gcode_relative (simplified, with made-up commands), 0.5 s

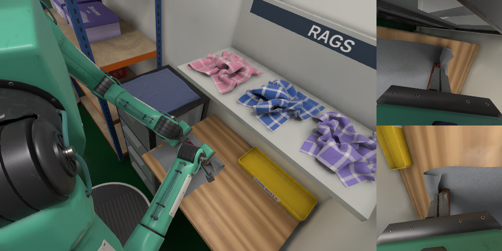R 535 -122 843, 60 12 -79, -78 -16 -61, 2. L 510 18 844, 59 11 -80, 78 16 60, 2. Base. Camera 188 -430 1575, 38 54 -76, 87 -48 9

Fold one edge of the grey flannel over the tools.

T1 G91 G1 X-9.3 Y-1.3 Z-7.7 A1.3 B-5.8 C0.0 S2.6
T2 G91 G1 X-9.6 Y-1.7 Z-8.4 A1.1 B-6.2 C-0.3 S2.7
